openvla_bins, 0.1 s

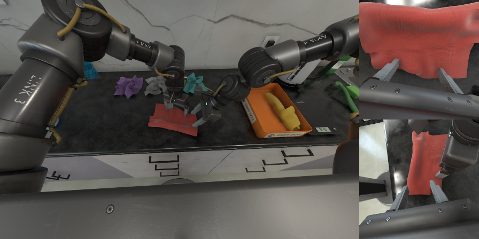R 68 -5 532, -50 45 74, -6 -87 49, 55. L -16 -48 641, 1 56 83, -90 -36 25, 99. Base. Head -3 56. Camera 521, 0 -56 -83

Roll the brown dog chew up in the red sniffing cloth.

128 128 128 128 128 128 127 128 129 129 128 128 128 229 128 128 128 128 128
